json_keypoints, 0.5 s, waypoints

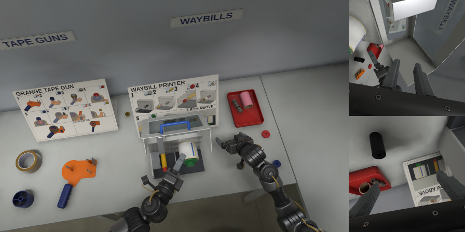R 614 -258 118, 71 0 -70, 13 98 13, 110. L 556 13 316, 62 -77 -15, 4 -16 99, 28. Camera 300 134 1293, 40 -16 -90, -40 -92 -2
{"right": {"points": [528.6, -258.2, 202.7, 605.0, -322.2, 109.5, 622.4, -194.6, 126.7]}, "left": {"points": [481.5, 104.7, 333.2, 557.4, 8.9, 339.3, 555.5, 16.3, 292.2]}}

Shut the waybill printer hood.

{"right": {"points": [528.4, -258.7, 202.7, 604.8, -322.6, 109.5, 622.2, -195.0, 126.7]}, "left": {"points": [564.6, 125.4, 472.8, 622.9, 23.8, 437.7, 596.4, 33.1, 399.2]}}
